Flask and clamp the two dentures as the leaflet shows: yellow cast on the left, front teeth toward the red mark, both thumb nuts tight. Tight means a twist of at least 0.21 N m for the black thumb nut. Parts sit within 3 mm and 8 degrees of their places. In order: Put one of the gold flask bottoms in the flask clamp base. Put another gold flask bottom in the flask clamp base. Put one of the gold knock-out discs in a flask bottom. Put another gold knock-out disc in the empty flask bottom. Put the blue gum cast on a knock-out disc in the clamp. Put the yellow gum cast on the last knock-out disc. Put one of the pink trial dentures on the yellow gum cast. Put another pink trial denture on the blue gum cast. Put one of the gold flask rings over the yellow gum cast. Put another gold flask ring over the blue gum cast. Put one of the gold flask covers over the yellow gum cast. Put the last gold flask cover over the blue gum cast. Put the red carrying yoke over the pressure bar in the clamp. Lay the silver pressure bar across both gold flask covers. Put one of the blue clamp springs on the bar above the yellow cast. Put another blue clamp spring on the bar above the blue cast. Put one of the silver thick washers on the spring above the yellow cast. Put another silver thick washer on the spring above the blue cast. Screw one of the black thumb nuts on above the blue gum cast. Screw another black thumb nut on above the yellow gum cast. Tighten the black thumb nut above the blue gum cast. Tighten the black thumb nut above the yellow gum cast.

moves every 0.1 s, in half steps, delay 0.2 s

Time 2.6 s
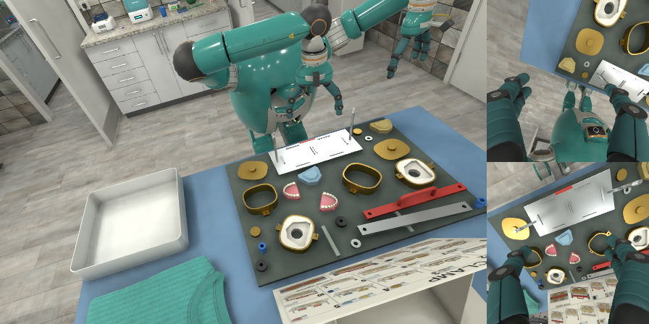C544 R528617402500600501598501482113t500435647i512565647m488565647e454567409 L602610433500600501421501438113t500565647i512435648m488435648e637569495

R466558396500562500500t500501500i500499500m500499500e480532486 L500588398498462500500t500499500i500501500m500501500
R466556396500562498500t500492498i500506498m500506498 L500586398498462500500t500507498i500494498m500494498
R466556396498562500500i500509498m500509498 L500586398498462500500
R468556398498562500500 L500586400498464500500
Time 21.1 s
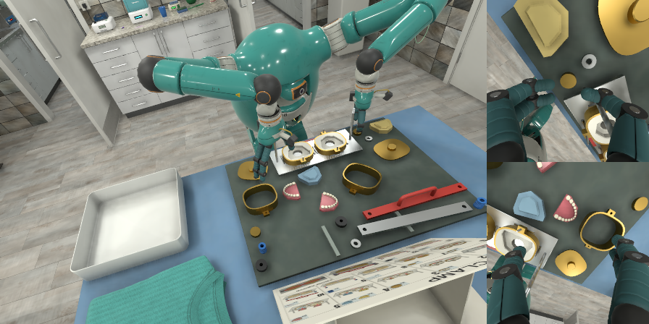C544 R499640389500600500429500429126t500425646i512574647m488574647e429571414 L576658440501600502471502404035t500527630i512475631m488475631e634576479

L498542500
L500530500
L500516500
hold
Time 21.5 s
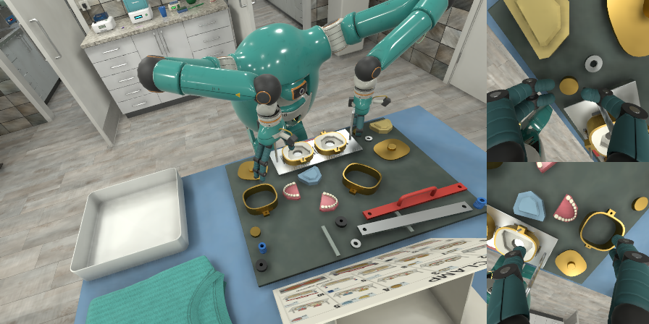C544 R499640389500600500429500429126t500425646i512574647m488574647e429571414 L576665440501600502471502404035t500527630i512475631m488475631e634579477

hold
Lt500495500i500504500m500504500
Lt500494500i500505500m500505500
Li500505500m500505500
Li500505500m500505500
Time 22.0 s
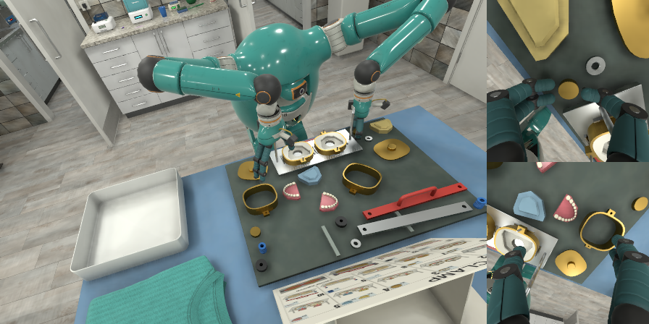C544 R499640389500600500429500429126t500425646i512574647m488574647e429571414 L576667440501600502471502404031t500525630i512476631m488476631e634580476

Lt500503500i500505500m500505500
Li500505500m500505500
Li500505500m500505500
Li500505500m500500499
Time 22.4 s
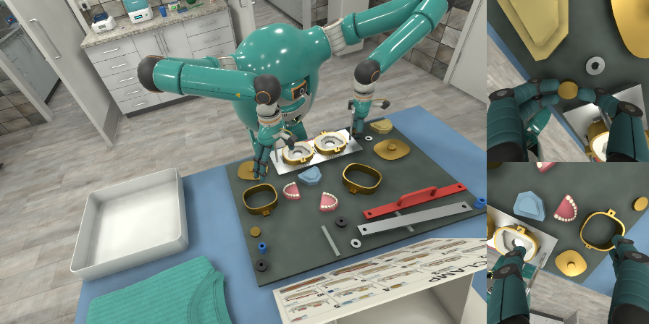C544 R499640389500600500429500429126t500425646i512574647m488574647e429571414 L576667440501600501471502404024t500522630i512481631m488481631e634580476

Li500505500m500499500
Lt500497500i500501500m500501500
Lt500494498i500502498m500504499
Lt500491497i500504497m500506498
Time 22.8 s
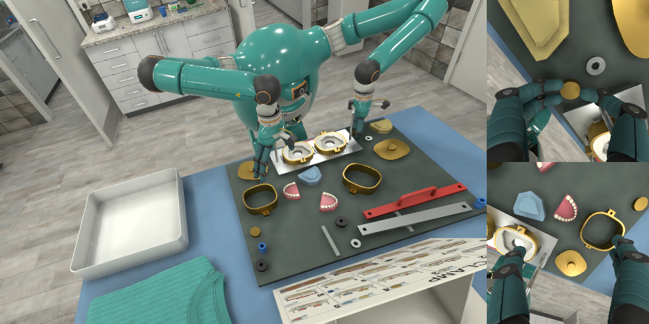C544 R499640389500600500429500429126t500425646i512574647m488574647e429571414 L576667441501600502471502404023t500525630i512486631m488484630e634580476

hold
Lt500492497i500506496m500506497
Li500507496m500507497
hold
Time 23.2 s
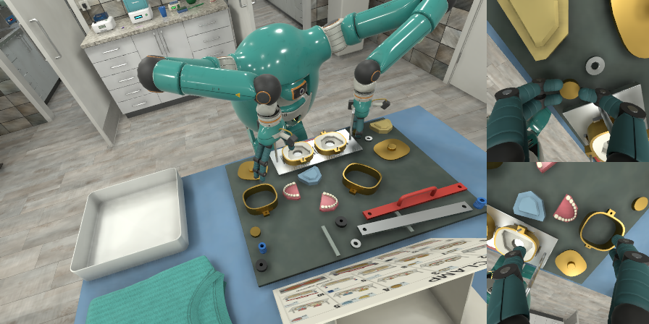C544 R499640389500600500429500429126t500425646i512574647m488574647e429571414 L576667440501600501471502404021t500523630i512485631m488485631e634580476

hold
R498502494500488500500t500508500i500492500m500492500 L500476500
R494506486500476500500t500512500i500488500m500488500 L500446500
R492508484500470500500t500511500i500489500m500489500 L500412498e498460532
R490508482500466500500t500509499i500490499m500490499 L500390498t500491496e494452538
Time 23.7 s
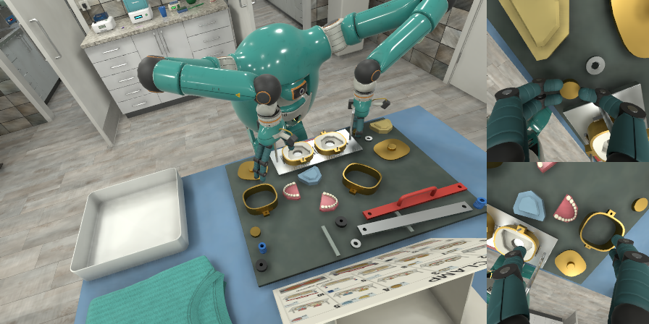C544 R498640388500600500432500427126t500427646i512572647m488572647e429571414 L576665441501600502471502404021t500523630i512485631m488485631e634579477

R490508478500460500500t500507499i500490499m500490499e498506498 L498376498500502500500t500490495i500508496e492454536
R488510474500454500500t500506500i500489500m500489500 L492378496500510500500t500489494i500508495m500508496e488460524
R488510474500450500500t500506500i500488500m500488500 L474392484500534500500t500488494i500509495m500509496e474462498
R486514472500450500500t500507500i500488496m500488496 L454414472500560500500
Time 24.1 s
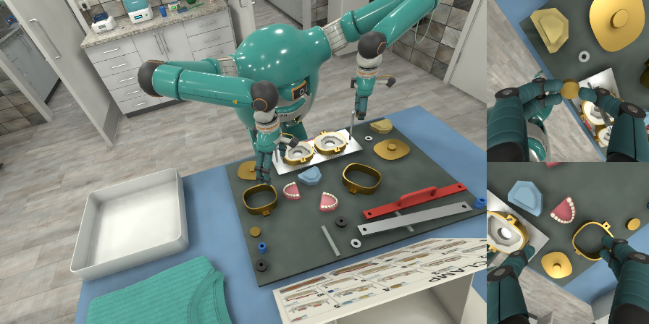C544 R496642384500600500452500412099t500441645i512556647m488557647e428573414 L576643440501600501471501404021t500523630i512485631m488485631e633570484

R484514470498450500500t500508500i500488492m500488492 L440448464500580498500
R486510470498448500500t500508500i500487485m500487485 L434484462498590498500
R486512472500448500500t500508498i500488488m500488488 L432522462498592500500e456512430
R488512472500448500500t500509494i500489492m500489492 L432548462498590500500e456522430
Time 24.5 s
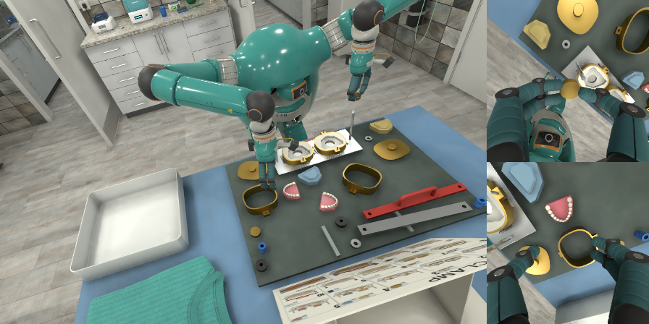C544 R493645378500600500487500401076t500448646i512541643m488541643e427576412 L567624435501600501436501423021t500523630i512485631m488485631e626564479

R488512472500450500500t500509490i500497497m500497497 L438574466498582500500e460536430
R486512472500448500500t500511487i500497499m500497499 L448594472500570500500e468550434
R486510472498448500500t500511490i500498500m500498500 L468608482500544500500e482550450
R486514474498450500500t500509494 L488610494498520500500
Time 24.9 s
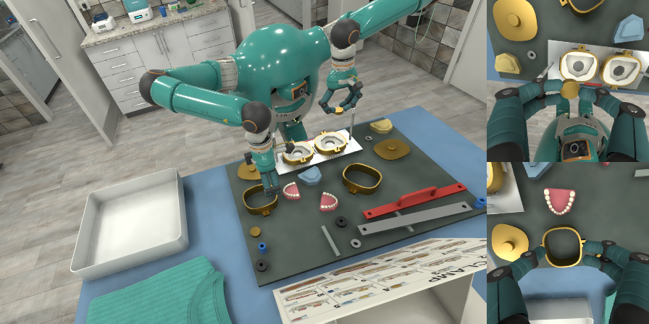C544 R490647373500600501526501403051t500460640i512528631m488528631e427579411 L553634428502600499403502478021t500523630i512485631m488485631e616569464

R488510472498450500500t500504500i500498500m500498500 L498586500
R486512472500448500500t500503502i500493498m500493498 L500556502
R488512472500448500500t500499499i500499500m500499500 L500528500
R488512472500450500500t500502498i500501500e502506498 L500508500
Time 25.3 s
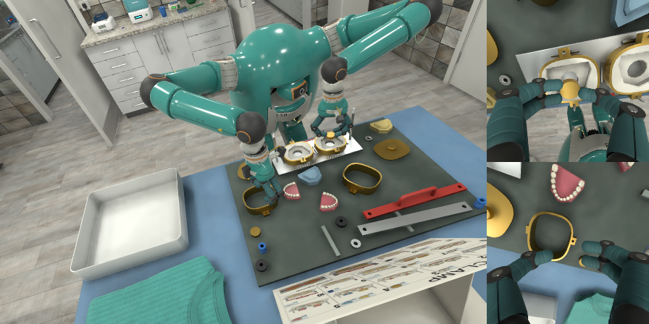C544 R487650367500600500559500420038t500471630i512526631m488526631e427582410 L549655425502600499400502499021t500523630i512485631m488485631e613579455

R486512472498448500500
R486512472498448500500
R486512472500448500500m500501500
R486512472500448500500
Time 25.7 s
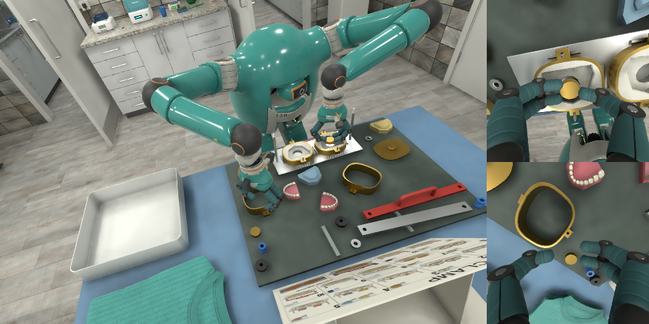C544 R484652361501600500585500448035t500473630i512525630m488525631e427584409 L549659425502600498400502499021t500523630i512485631m488485631e613581454

R486512474498450500500
R488510474498452500500
R488512472498452500500e508508494
R488512474500454500500e510506494
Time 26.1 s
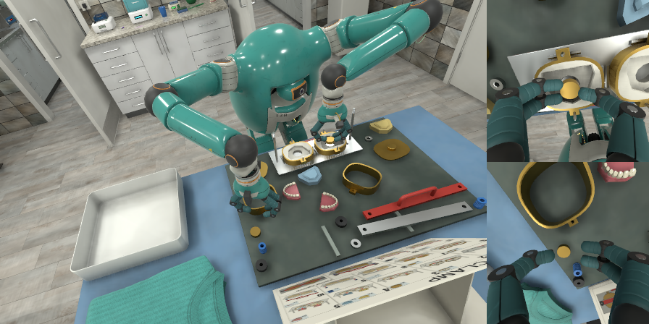C544 R481655355501600500599499483035t500473629i512526630m488525631e428588407 L549658425502600498400502499021t500523630i512485631m488485631e614581455

R490512480500464500500
R492512488500474500500
R496510492498482500500
R498512494498488500500
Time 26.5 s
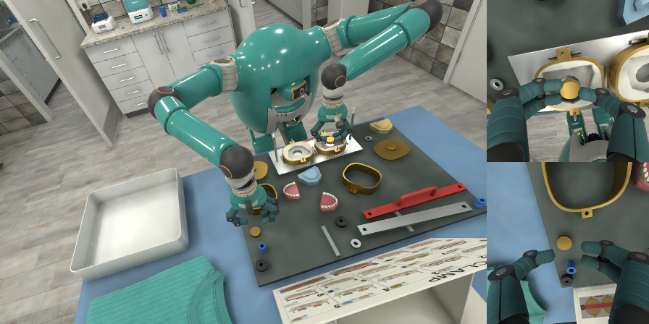C544 R478658350501600501599499515035t500473629i512526630m488525631e430590406 L549659425502600498400502499021t500523630i512485631m488485631e614581455

hold
hold
R500500500
hold
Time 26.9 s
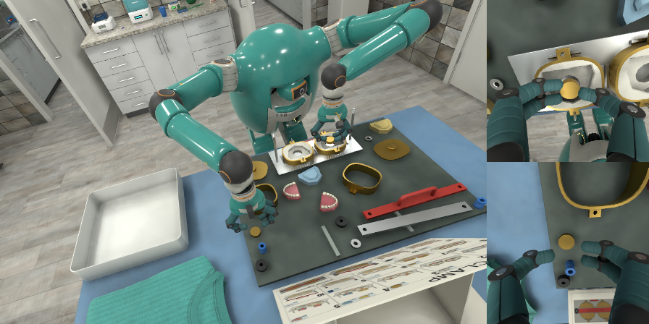C544 R478660348501600500597499525035t500473629i512526630m488525631e430591405 L549658425502600498400502499021t500523630i512485631m488485631e614581455

hold
R498520500 L500506500502500502500
R496540500502500500500 L500510500
R498542500 L500512500502500500500
R500530500 L500510500
R500516502 L500506500
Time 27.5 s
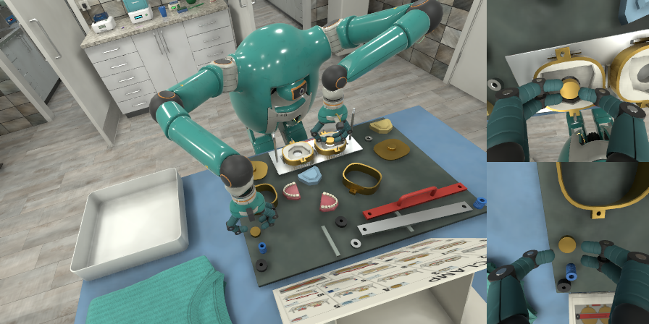C544 R477664348501600501597499525035t500473629i512526630m488525631e430593405 L549660425501600499400501499021t500523630i512485631m488485631e614582454

hold
Lt500488493i500508496m500509495
hold
Rt500504500i500496500m500496500 Lt500491495i500506497m500507497
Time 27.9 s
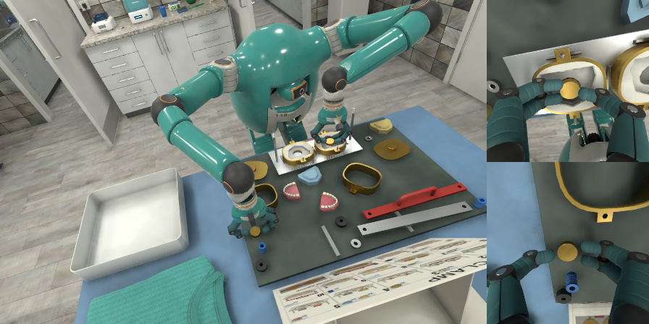C544 R477668349501600501597499525035t500473629i512526630m488525631e430594405 L549661425501600499400501499021t500523630i512485631m488485631e614583454

Rt500505500i500495500m500495500 Lt500497499i500502499m500503499
Rm500495500 Lt500501500i500499500m500499500
Rt500503500i500495500m500495500 Lt500503500i500498500m500498500
Rt500502500i500495500m500495500 Lt500504500i500496500m500496500
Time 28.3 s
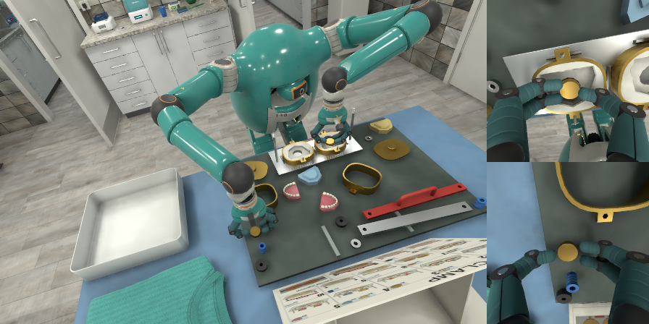C544 R477668349501600501597499525030t500476629i512523630m488523631e430594405 L549661425501600499400501499021t500523630i512485631m488485631e614583454

Rt500502500i500495500m500495500
Rt500503500i500495500m500495500
Rt500499500i500495500m500500499 Lt500503501m500497501
Rt500502498i500499499m500498498 L500504500t500503501m500497501
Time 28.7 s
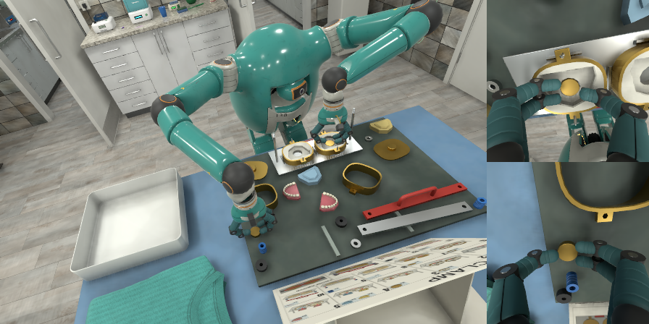C544 R477668349501600501597499525021t500479630i512517630m488518631e430594405 L549661425501600499400501499026t500525629i512482631m488483630e614583454

Rt500506496i500496497m500495497 Lt500504501m500497501
Rt500508496i500496497m500494498 Lt500504502
Lm500497502
Rt500509496i500494497m500493497 Lm500497502
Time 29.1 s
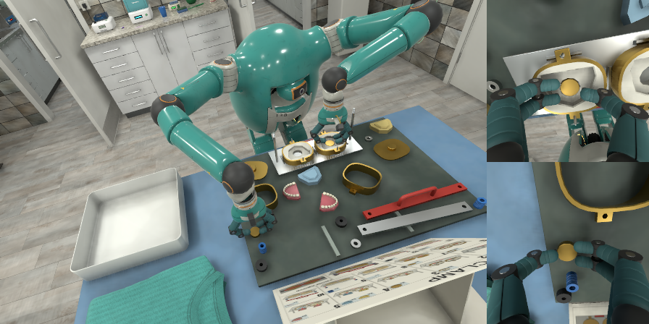C544 R477668349501600501597499525021t500479630i512516630m488517630e430594405 L549661425501600499400501499027t500526629i512481631m488482630e614583454

Lt500504502
Lm500497501
R500496500m500492497 L500500502t500504502
R502478504500502500500i500493497 L500478502m500496502
R508456512t500510495e496474508 L500448500t500503502e500490506
R524442542500504500500 L500412498t500496500i500498500m500499500e498454522
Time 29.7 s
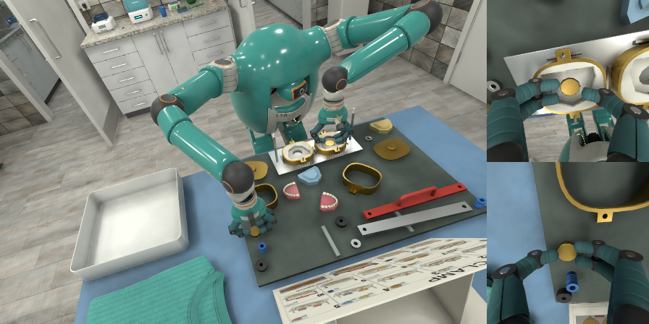C544 R477667349501600501597499524021t500479630i512516630m488517631e430594405 L549660425501600500400501499031t500528630i512481631m488480631e614583454

R540438572500506500500m500491496 L504394502t500493499m500501499e496436532
R548438588500508500500t500511494i500492496 L514388510t500493498i500499499
R552434590500508500500 L532396518m500501499
R552440592502508500500 L562430534t500497499
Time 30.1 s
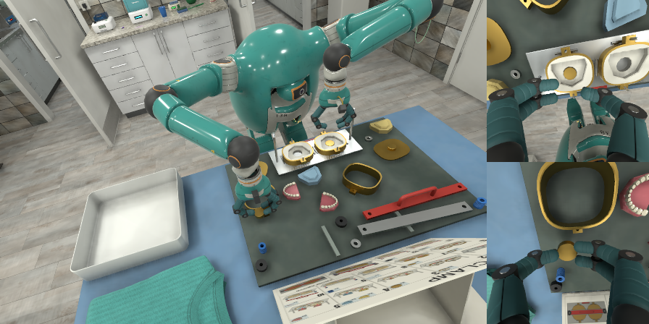C544 R485653362501600500598499520021t500479630i512516631m488517631e427586408 L550638426501600499400501499028t500524630i512480631m488479631e615572461

R552444592502508500500e506464512 L584472548502500502500
R556448596502508500500e518462508 L590518552
R556456598502508502500e522468504 L582552546
R556466600502510500500e528470502 L562558536
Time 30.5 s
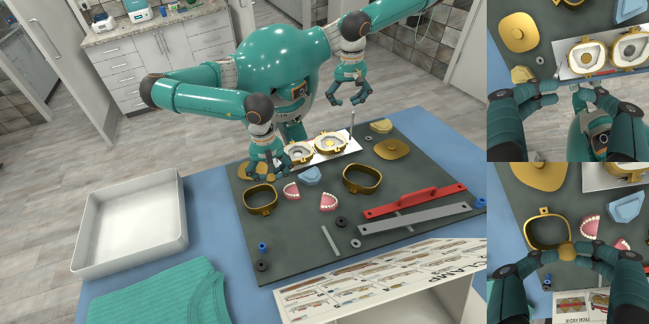C544 R495642379501600500599499515021t500479630i512516631m488517631e427581411 L563629433500600499400500499025t500522629i512480631m488479631e624570471

R556474600502510500500e534470500 L542544524500500500500
R558480602502510500500e544470498 L522524512
R558492600502508500500e550474496
R550528588502508500500e552486492
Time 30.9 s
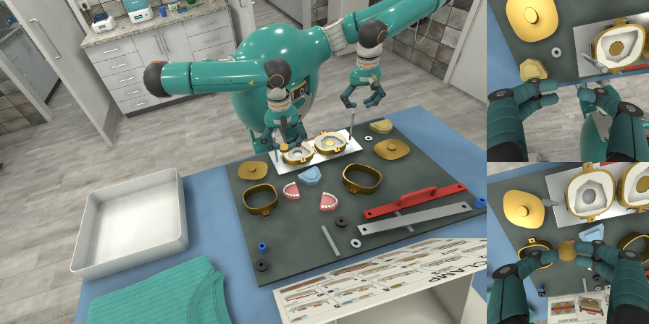C544 R508635400501600500600499508021t500479630i512516631m488517631e432574411 L575640440500600500400500499025t500521629i512480631m488479631e636576482

R540564568502506500500e550502484
R522594538e538522478
R508604514e524534476
R500586502
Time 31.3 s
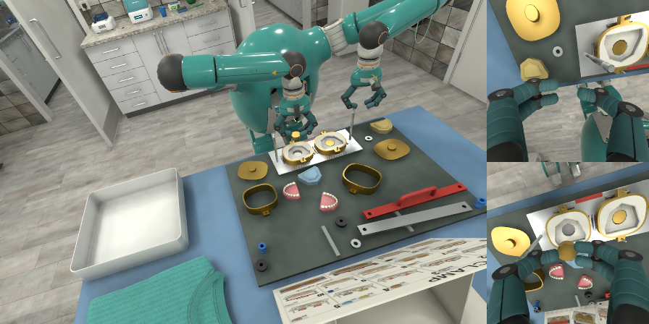C544 R518646417500600501600500503021t500479630i512516631m488517631e446572408 L576640440500600500400500499025t500521629i512480631m488479631e636576483

R500552500
R500524500
hold
hold
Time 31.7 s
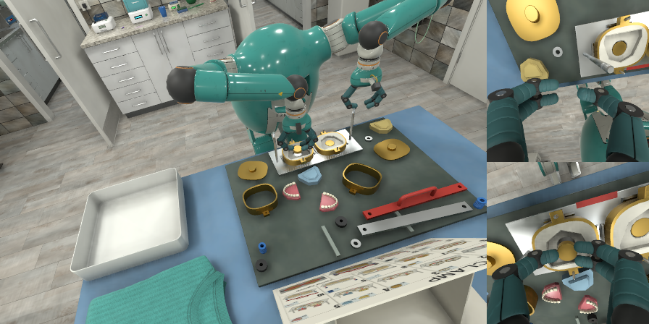C544 R518659418500600501600500503021t500479630i512516631m488517631e448577405 L576640440500600500400500499025t500521629i512480631m488479631e636577483

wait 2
Lt500502502i500498502m500498502
Lt500512511i500487511m500487511
Lt500532518i500467517m500468517
Lt500543514i500458514m500459514
Lt500537506i500464506m500464506
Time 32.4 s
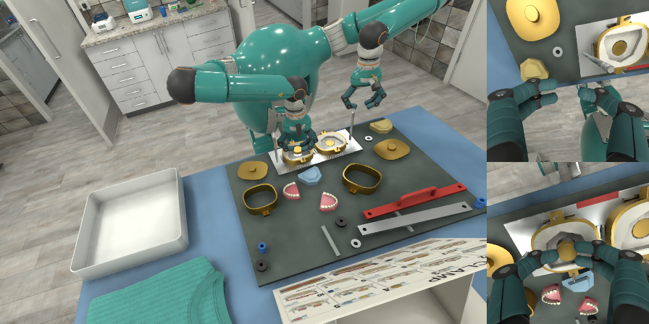C544 R518659418500600501600500503021t500479630i512516631m488517631e448577405 L576640440500600500400500499031t500525633i512477634m488476635e636577483

Lt500524499m500480500
Lt500512498i500488498m500488498
Lt500505498
Li500496499
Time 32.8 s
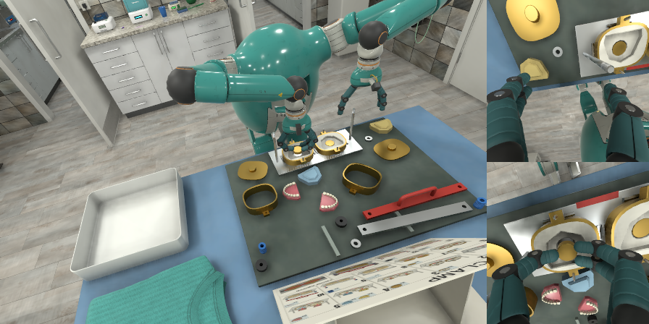C544 R518659418500600501600500503021t500479630i512516631m488517631e448577405 L576640440500600500400500499121t500570647i512432648m488432648e636577483

R500504500500502498500
R498510500
R496512500498500498500
R498512498
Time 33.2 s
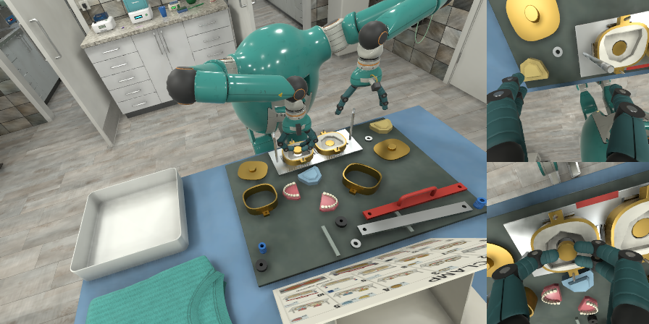C544 R519660418501600501600499503021t500479630i512516631m488517631e448578405 L576640440500600500400500499126t500574646i512426647m488427647e636577483

R500510498
hold
hold
Rt500506497i500495498m500495498
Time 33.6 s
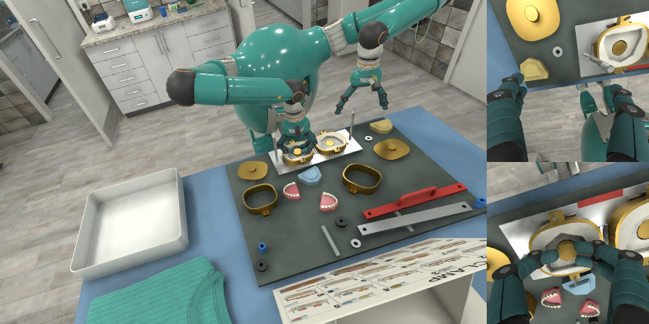C544 R518662418502600500600498503021t500479630i512516631m488517631e448579404 L576640440500600500400500499126t500575645i512426647m488427647e636577483

Rt500500501i500499500m500499500 L500500500
Rt500498500i500502500m500502500
Rt500497500i500503500m500503500
hold
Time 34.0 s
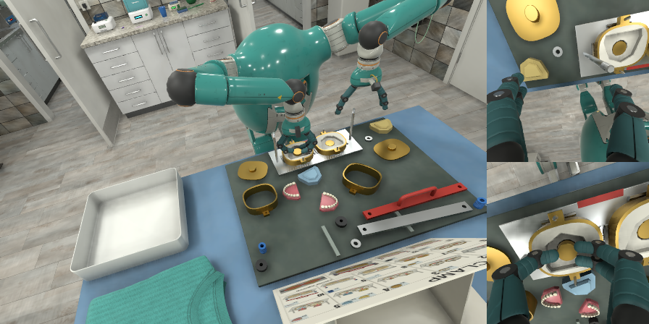C544 R518662418502600500600498503021t500479630i512516631m488517631e448579404 L576640440500600500400500499126t500575645i512426647m488427647e636577483

hold
Rt500497501
Ri500502500
Rt500497502
Rt500496502
R498504500
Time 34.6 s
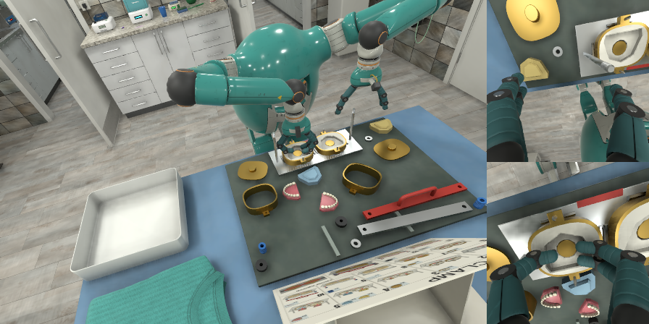C544 R518662418502600500600498503025t500477629i512519630m488520631e448579404 L576640440500600500400500499126t500575645i512426647m488427647e636577483

R498488500t500496502 L506504502t500491500i500508500m500508500
R498460500i500501501 L518510504500504500500t500487500i500512500m500511500
R508450474500500500500t500500501 L526516506500506500500t500488500i500511500m500510500
R526464432500500502500t500503499i500501500e510496500 L528518506500506500500t500491500i500510499m500510499
R532486412t500504499e526506494 L532520506500506500500t500494500i500511499m500510499
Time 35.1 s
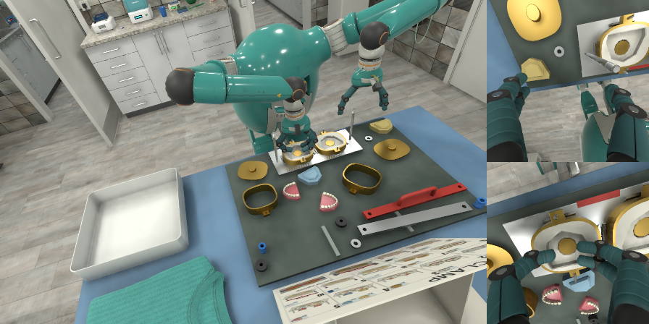C544 R518658418502600500600498502029t500474631i512520631m488520631e447577405 L577641441500600500400500500116t500567646i512434647m488434648e637577484

R528500422500500502500m500500499e528510492 L538522506500506498500t500495500i500511500m500510500
R516504450 L540524508500508498500t500495500i500505500m500504500
R506502480t500501500 L542526510500508498500t500494500i500504500m500504500
R502500496 L542526510500508500500t500502500m500502500e514510534
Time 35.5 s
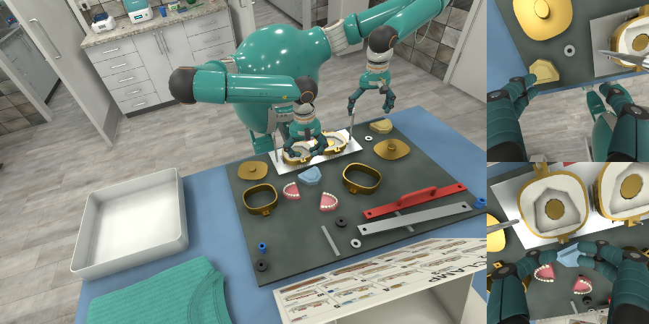C544 R523654402500600501600500502026t500477630i512521631m488520631e450578404 L584645442500600500400500504094t500557646i512447646m488446647e641581489

L540524508500508500500t500496501i500508500m500508500
R500500500 L532522506500506498500t500497500i500501500m500502500
R500500500500500502500 L522520504500504498500t500495500i500502500m500502500
L512516502t500498499i500497500m500498500
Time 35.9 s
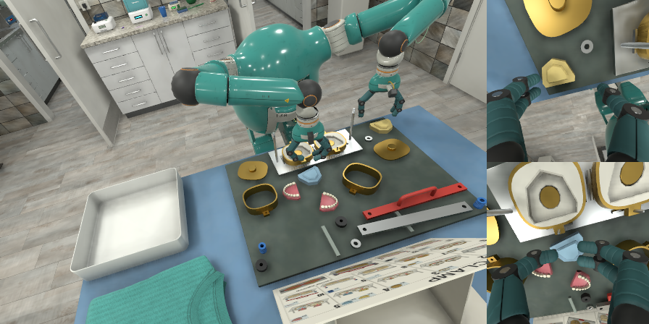C544 R524654399500600500600500502025t500478630i512521631m488520630e451578404 L594651444501600500401501511084t500554646i512453646m488452647e645584497

R500500500 L510514502500502500500
L510512502
hold
hold
